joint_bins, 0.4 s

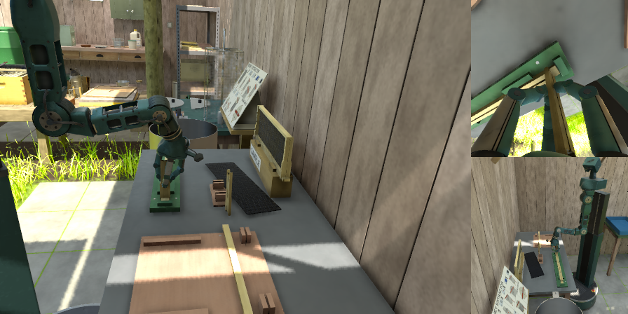R joints 30 -7 108 16 -77 158, 331 -110 73, -18 12 -98, -98 10 19, 2, tips 0 -6 150, 14 8 151, -5 3 150. Torso joints 832. Base. Camera -162 -922 554, 65 66 -38, 73 -68 5

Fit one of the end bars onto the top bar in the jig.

128 128 130 128 126 128 49 128 128 128 128 128 128 128 128 128 128 128 128 128
